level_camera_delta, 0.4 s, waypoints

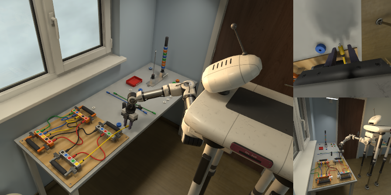R -51 1105 1143, -11 98 -14, 78 -1 -63, 34. Base. Camera 1155, 4 60 80, 100 -7 0

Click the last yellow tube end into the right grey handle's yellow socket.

R500500499500500500466 B500500500
